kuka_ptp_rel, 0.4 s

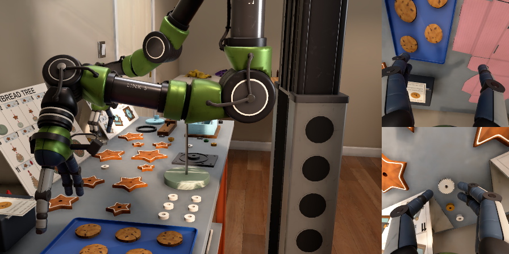R joints 25 28 49 -40 -82 -79, 534 -509 906, 0 0 -100, 47 88 0, 46, tips 0 -32 145, 12 31 147, -12 31 147. L joints 3 -9 109 -40 -94 -102, 409 310 983, 0 0 -100, 5 100 0, 126, tips 0 75 145, 12 -74 147, -12 -74 147. Torso joints 816. Base. Camera 151 960 1302, 2 -97 -25, -100 -2 1

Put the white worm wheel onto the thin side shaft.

R: PTP_REL {A1 -0.09, A2 3.89, A3 -10.93, A4 -0.95, A5 5.12, A6 4.72}
R: GRIP(45.7)
L: PTP_REL {A1 0.03, A2 -0.06, A3 0.08, A4 0.01, A5 0.02, A6 -0.02}
